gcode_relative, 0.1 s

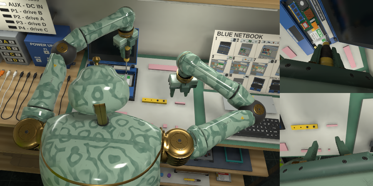R 419 -268 971, 6 2 -100, 17 -98 -1, 52. L 602 -13 1011, 1 0 -100, 76 -65 0, 29. Base. Camera -246 -124 1842, 60 3 -80, 8 -100 3

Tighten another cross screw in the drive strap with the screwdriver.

T2 G91 G1 X0.5 Y-0.5 Z0.2 A0.1 B0.0 C-4.7 S0.3
